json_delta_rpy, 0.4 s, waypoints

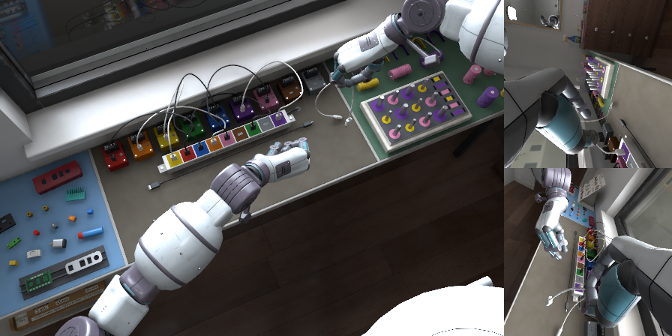R 625 -298 292, 0 2 -100, 28 96 2, 0, tips 23 49 134, 28 64 136, 9 56 78. L 580 -124 169, 68 -32 -65, 30 94 -15, 13, tips 21 -35 153, 23 -82 155, 9 -54 93. Base. Camera 148 151 1299, 34 -14 -93, -39 -92 0

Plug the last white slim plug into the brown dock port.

{"right": {"position": {"x": 1.3, "y": -34.5, "z": 80.0}, "rotation": {"roll": -0.7, "pitch": 0.6, "yaw": 12.1}, "thumb": {"thumb_x": 2.6, "thumb_y": 11.5, "thumb_z": -6.6}, "index": {"index_x": 2.8, "index_y": -11.0, "index_z": -7.0}, "middle": {"middle_x": 0.0, "middle_y": 0.5, "middle_z": 0.7}}, "left": {"position": {"x": 18.8, "y": -100.5, "z": 4.2}, "rotation": {"roll": -0.4, "pitch": 0.3, "yaw": -5.0}, "thumb": {"thumb_x": 0.1, "thumb_y": 0.2, "thumb_z": 0.0}, "index": {"index_x": -0.8, "index_y": 0.0, "index_z": 0.0}, "middle": {"middle_x": 0.0, "middle_y": 0.2, "middle_z": -0.3}}, "base": {"forward": -0.1, "left": -0.2, "turn_left": 0.0}}
